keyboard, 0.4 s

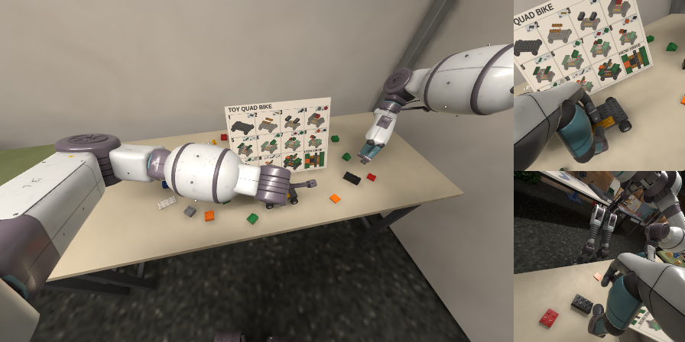R 419 478 462, 0 100 0, -63 0 -78, 26, tips 24 26 133, 25 90 135, 9 55 93. L 87 566 337, 21 97 -8, 15 -11 -98, 2, tips 26 -40 135, 27 -70 135, 8 -55 79. Base. Head 6 51. Camera 605, 0 77 63, 100 0 0

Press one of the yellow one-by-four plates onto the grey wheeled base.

L> f5 x2
